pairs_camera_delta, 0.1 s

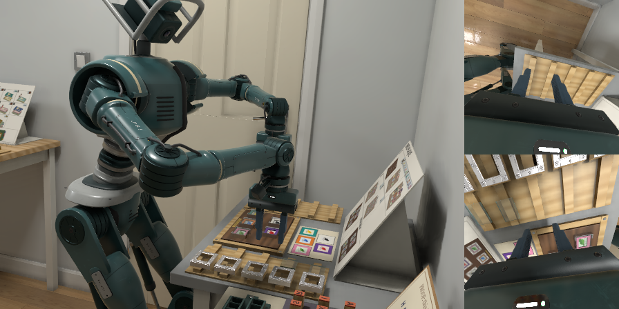R 91 197 1091, -6 97 22, -95 -13 28, 43. L 133 48 1523, -6 97 23, 95 12 -27, 43. Base. Camera 1282, 6 -97 -22

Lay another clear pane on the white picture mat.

R: position x=+26 y=+12 z=-36 rotation rx=-0.1 ry=+0.0 rz=-0.1 | L: rotation rx=-0.1 ry=+0.0 rz=+0.0
